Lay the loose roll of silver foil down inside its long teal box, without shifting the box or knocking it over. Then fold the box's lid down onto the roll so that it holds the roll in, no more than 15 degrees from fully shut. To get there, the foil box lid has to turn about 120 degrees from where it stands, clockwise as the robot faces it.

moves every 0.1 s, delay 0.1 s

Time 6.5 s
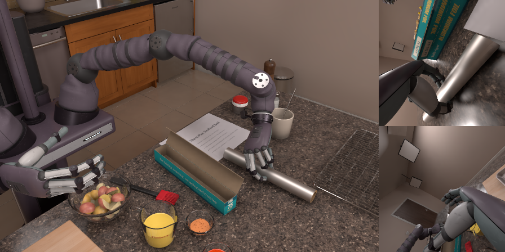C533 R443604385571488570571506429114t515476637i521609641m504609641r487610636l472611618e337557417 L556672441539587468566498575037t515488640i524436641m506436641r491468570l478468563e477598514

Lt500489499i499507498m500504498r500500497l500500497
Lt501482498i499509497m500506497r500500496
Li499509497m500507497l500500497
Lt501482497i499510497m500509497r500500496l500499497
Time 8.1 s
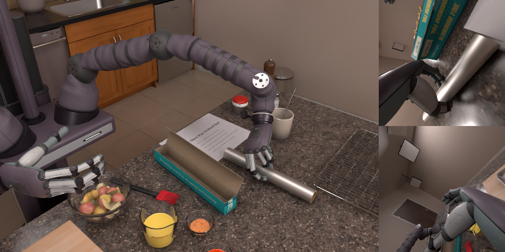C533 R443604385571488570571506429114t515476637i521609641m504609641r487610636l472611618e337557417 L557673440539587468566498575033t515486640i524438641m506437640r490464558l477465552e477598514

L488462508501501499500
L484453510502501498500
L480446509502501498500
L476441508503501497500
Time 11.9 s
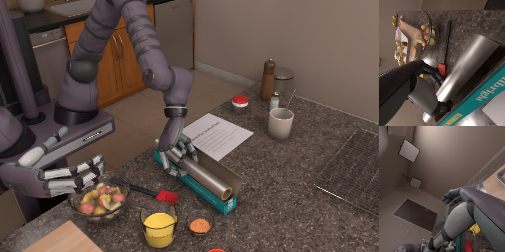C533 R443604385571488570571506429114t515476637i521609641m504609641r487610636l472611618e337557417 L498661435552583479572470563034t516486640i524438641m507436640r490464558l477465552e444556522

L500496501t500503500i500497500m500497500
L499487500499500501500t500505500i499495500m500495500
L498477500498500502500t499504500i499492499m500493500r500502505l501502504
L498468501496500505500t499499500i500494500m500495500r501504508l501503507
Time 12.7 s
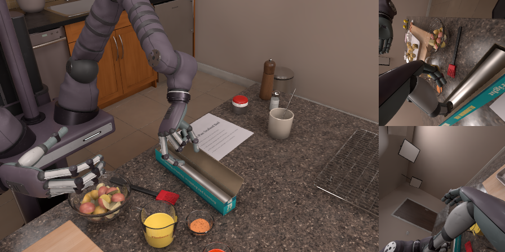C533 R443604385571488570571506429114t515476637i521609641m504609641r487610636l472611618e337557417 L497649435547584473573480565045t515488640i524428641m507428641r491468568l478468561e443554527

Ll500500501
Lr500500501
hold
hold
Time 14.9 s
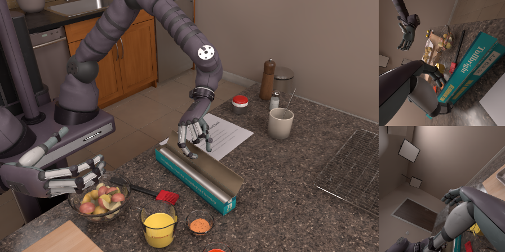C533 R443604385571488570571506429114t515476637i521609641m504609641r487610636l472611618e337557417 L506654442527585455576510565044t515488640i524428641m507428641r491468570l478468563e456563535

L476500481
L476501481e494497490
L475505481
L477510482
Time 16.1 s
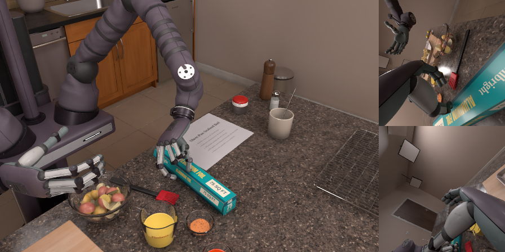C533 R443604385571488570571506429114t515476637i521609641m504609641r487610636l472611618e337557417 L492662430527584454576511565044t513488639i524428641m507428641r491468570l478468563e456563529

hold
hold
L497488506t503513501i500488500m500488500
L495474512t504517500i500485500m500485500
L493459522t504519499
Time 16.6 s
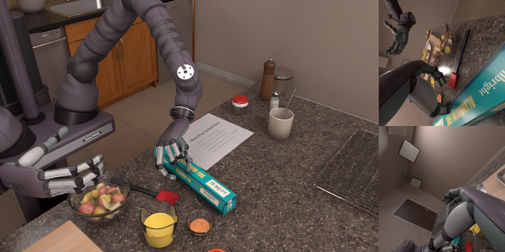C533 R443604385571488570571506429114t515476637i521609641m504609641r487610636l472611618e337557417 L491661430527585454576511564059t515495640i524421641m507421641r491468570l478468563e454562531

L491451530t500506500
L491448538t498499500
L492447544
L493448550
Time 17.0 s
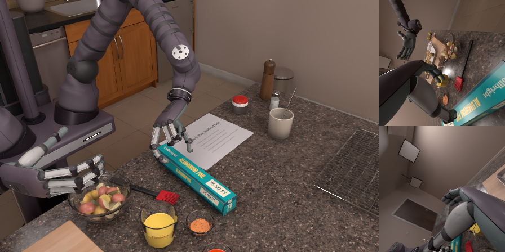C533 R443604385571488570571506429114t515476637i521609641m504609641r487610636l472611618e337557417 L489646439527584454576511564076t515504640i524414641m507413641r491468570l478468563e444554541

L495451552
L496459548
L497469539
L498481526
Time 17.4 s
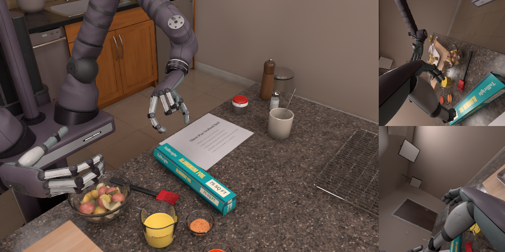C533 R443604385571488570571506429114t515476637i521609641m504609641r487610636l472611618e337557417 L487632454527584454576511564075t515503639i524413641m507413641r491468570l478468563e433549551

hold
hold
hold
L499499501
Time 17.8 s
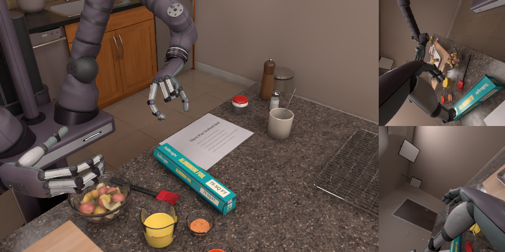C533 R443604385571488570571506429114t515476637i521609641m504609641r487610636l472611618e337557417 L487629459527584454576511564075t515503639i524413641m507413641r491468570l478468563e431549553

hold
hold
hold
hold
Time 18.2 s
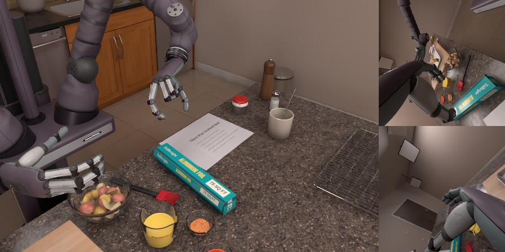C533 R443604385571488570571506429114t515476637i521609641m504609641r487610636l472611618e337557417 L487628459527584454576511564075t515503639i524413641m507413641r491468570l478468563e431549553

hold
hold
hold
hold
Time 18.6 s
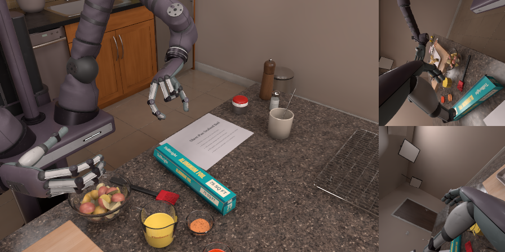C533 R443604385571488570571506429114t515476637i521609641m504609641r487610636l472611618e337557417 L487628459527584454576511564075t515503639i524413641m507413641r491468570l478468563e431549553

done
